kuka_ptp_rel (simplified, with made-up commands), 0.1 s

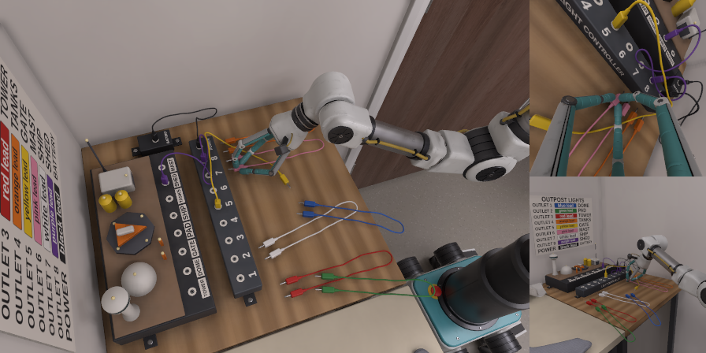R joints 12 3 17 101 3 -73 54, 616 -435 15, 62 -12 -77, 21 -92 32, 9, tips 0 -12 199, 8 4 199, -11 7 199. Torso joints 422. Base. Camera 756 39 802, -20 -47 -86, -95 32 5

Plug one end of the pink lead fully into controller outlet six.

PTP_REL {A1 0.14, A2 0.04, A3 -0.01, A4 0.28, A5 -0.01, A6 -0.42, A7 0.03}
GRIP(0.0)
